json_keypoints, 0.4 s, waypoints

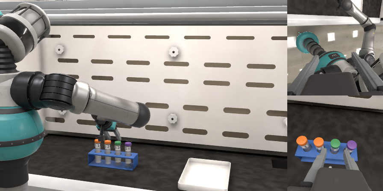R 542 -146 155, 71 0 -70, 0 -100 0, 41. L 180 113 581, 0 -52 -85, 5 -85 52, 80. Camera -904 -717 661, 94 28 -19, 28 -96 0
{"right": {"points": [457.2, -146.5, 239.7, 542.3, -115.9, 155.2, 542.5, -176.5, 155.1]}, "left": {"points": [179.4, 175.9, 683.2, 182.4, 70.5, 607.1, 177.4, 155.5, 554.8]}}

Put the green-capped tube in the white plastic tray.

{"right": {"points": [500.7, -147.3, 196.9, 585.8, -116.6, 112.4, 586.0, -177.3, 112.4]}, "left": {"points": [179.7, 176.0, 683.0, 182.7, 70.5, 607.0, 177.6, 155.6, 554.6]}}
